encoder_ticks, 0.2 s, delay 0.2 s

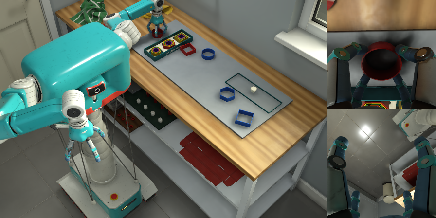R joints 108 66 -70 96 -64 105 148, 431 -241 387, 0 0 -100, 0 100 0, 126, tips 0 -73 123, 72 0 123, 0 72 123, -72 0 123. L joints -59 22 77 87 -117 97 50, -235 670 38, 0 0 -100, -66 75 0, 63, tips 0 39 123, 38 0 123, 0 -38 123, -38 0 123. Torso joints 416. Base. Camera 1206 -560 1459, -50 44 -75, 67 74 -2
3279,2803,1246,3143,1324,3248,3730,126,0,-73,123,72,0,123,0,72,123,-72,0,123,1381,2302,2926,3042,719,3153,2618,63,0,39,123,38,0,123,0,-38,123,-38,0,123,416,0,0,2048

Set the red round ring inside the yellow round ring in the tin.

3278,2804,1246,3144,1324,3247,3730,126,0,-73,123,72,0,123,0,72,123,-72,0,123,1366,2303,2957,3083,737,3197,2640,47,0,30,121,25,0,120,0,-26,121,-25,0,120,417,0,0,2048
